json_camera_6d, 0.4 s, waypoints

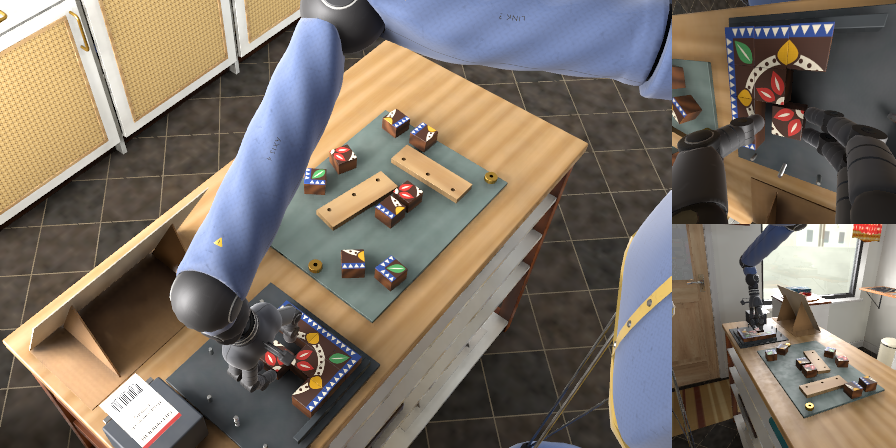R -104 223 1255, 21 37 90, -60 78 -18, 52, tips 0 -38 176, 15 37 178, -15 37 178. Base. Camera 1189, 1 -61 -79
{"arm": {"position": [-0.104, 0.223, 1.255], "rotation": [0.772, 0.504, -0.388, -0.600, 0.779, -0.182], "gripper": 0.052, "thumb": [0.000, -0.038, 0.176], "index": [0.015, 0.037, 0.178], "middle": [-0.015, 0.037, 0.178]}, "base": [0.000, 0.000, 0.000]}

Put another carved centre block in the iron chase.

{"arm": {"position": [-0.085, 0.208, 1.264], "rotation": [0.774, 0.509, -0.378, -0.596, 0.787, -0.161], "gripper": 0.052, "thumb": [0.000, -0.038, 0.176], "index": [0.015, 0.037, 0.178], "middle": [-0.015, 0.036, 0.178]}, "base": [0.000, 0.000, 0.000]}
